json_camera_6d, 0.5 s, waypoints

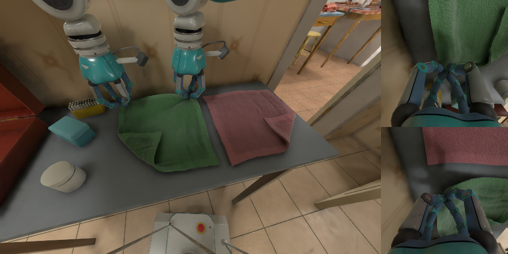R -6 -98 376, -1 64 77, -54 64 -54, 1, tips 0 -3 120, 13 0 119, 0 11 118, -12 0 120. L -193 -70 352, -1 64 77, 83 43 -35, 2, tips 0 15 121, 13 0 120, 0 0 120, -13 0 120. Base. Head 2 50. Camera 1076, 0 -64 -77
{"right": {"position": [-0.006, -0.098, 0.376], "rotation": [0.839, 0.423, -0.342, -0.544, 0.640, -0.542], "gripper": 0.001, "thumb": [0.000, -0.003, 0.120], "index": [0.013, 0.000, 0.119], "middle": [0.000, 0.011, 0.118], "ring": [-0.012, 0.000, 0.120]}, "left": {"position": [-0.193, -0.070, 0.352], "rotation": [0.553, -0.639, 0.535, 0.833, 0.428, -0.350], "gripper": 0.002, "thumb": [0.000, 0.015, 0.121], "index": [0.013, 0.000, 0.120], "middle": [0.000, 0.000, 0.120], "ring": [-0.013, 0.000, 0.120]}, "base": [0.000, 0.000, 0.000], "head": [0.034, 0.874]}

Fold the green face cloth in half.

{"right": {"position": [-0.006, -0.159, 0.320], "rotation": [0.847, 0.434, -0.307, -0.531, 0.668, -0.520], "gripper": 0.000, "thumb": [0.000, 0.017, 0.105], "index": [-0.012, 0.000, 0.101], "middle": [0.000, -0.010, 0.103], "ring": [0.016, 0.000, 0.100]}, "left": {"position": [-0.193, -0.128, 0.294], "rotation": [0.534, -0.671, 0.515, 0.845, 0.434, -0.312], "gripper": 0.000, "thumb": [0.000, -0.006, 0.107], "index": [-0.014, 0.000, 0.100], "middle": [0.000, 0.028, 0.093], "ring": [0.014, 0.000, 0.100]}, "base": [0.000, 0.000, 0.000], "head": [0.034, 0.874]}
